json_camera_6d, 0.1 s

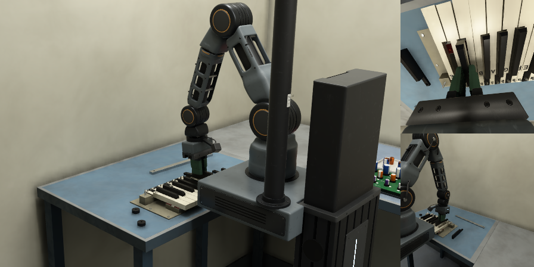R -3 120 1829, 7 97 25, -67 23 -70, 11. Base. Camera 735, 2 -95 -30
{"arm": {"position": [-0.003, 0.120, 1.829], "rotation": [0.736, 0.116, -0.667, -0.673, 0.229, -0.703], "gripper": 0.011}, "base": [0.000, 0.000, 0.000]}

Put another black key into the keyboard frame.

{"arm": {"position": [-0.003, 0.125, 1.830], "rotation": [0.737, 0.134, -0.662, -0.673, 0.230, -0.703], "gripper": 0.000}, "base": [0.000, 0.000, 0.000]}
